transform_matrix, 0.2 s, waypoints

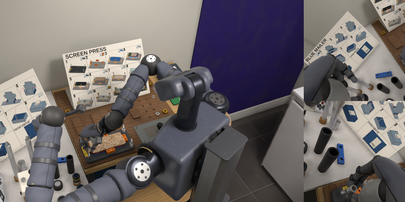R 408 147 102, -2 5 -100, 92 39 0, 7, tips 15 34 124, 24 55 125, 7 58 126, -10 43 55, -22 42 51. L 400 311 321, 0 0 -100, -97 25 0, 14, tips 15 -27 124, 15 -67 125, 6 -43 74, -10 -40 66, -21 -39 60. Base. Camera -383 739 1311, 46 -57 -68, -73 -67 7
right matrix: -0.392 0.920 -0.019 0.408 0.918 0.393 0.050 0.147 0.053 0.002 -0.999 0.102; gripper: 0.007; thumb: 0.015 0.034 0.124; index: 0.024 0.055 0.125; middle: 0.007 0.058 0.126; ring: -0.010 0.043 0.055; little: -0.022 0.042 0.051
left matrix: -0.253 -0.967 -0.005 0.400 -0.967 0.253 -0.002 0.311 0.003 0.004 -1.000 0.321; gripper: 0.014; thumb: 0.015 -0.027 0.124; index: 0.015 -0.067 0.125; middle: 0.006 -0.043 0.074; ring: -0.010 -0.040 0.066; little: -0.021 -0.039 0.060
base: 0.000 0.000 0.000

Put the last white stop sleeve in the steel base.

right matrix: -0.398 0.917 -0.016 0.407 0.916 0.398 0.058 0.149 0.060 0.009 -0.998 0.097; gripper: 0.000; thumb: 0.016 0.047 0.120; index: 0.023 0.049 0.123; middle: 0.006 0.051 0.123; ring: -0.010 0.043 0.056; little: -0.021 0.041 0.051
left matrix: -0.253 -0.967 -0.005 0.400 -0.967 0.253 -0.001 0.310 0.003 0.005 -1.000 0.321; thumb: 0.015 -0.026 0.124; middle: 0.006 -0.043 0.073; little: -0.021 -0.039 0.059
